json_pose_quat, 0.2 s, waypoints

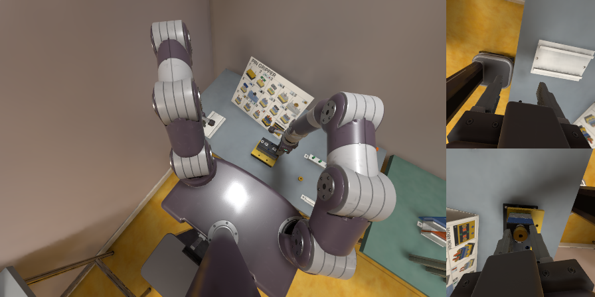R 413 -27 147, 0 0 -100, -97 -26 0, 34. L 264 387 149, 1 0 -100, 100 0 1, 66. Base. Camera -10 35 916, 31 22 -92, 57 -82 0
{"right": {"position": [0.413, -0.027, 0.147], "rotation": [0.002, -0.793, 0.609, 0.001], "gripper": 0.034}, "left": {"position": [0.264, 0.387, 0.149], "rotation": [0.001, 0.707, 0.707, 0.004], "gripper": 0.066}, "base": [0.000, 0.000, 0.000]}

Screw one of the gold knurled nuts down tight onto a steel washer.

{"right": {"position": [0.412, -0.027, 0.146], "rotation": [0.002, -0.912, 0.411, 0.002]}, "left": {"position": [0.264, 0.386, 0.149]}}
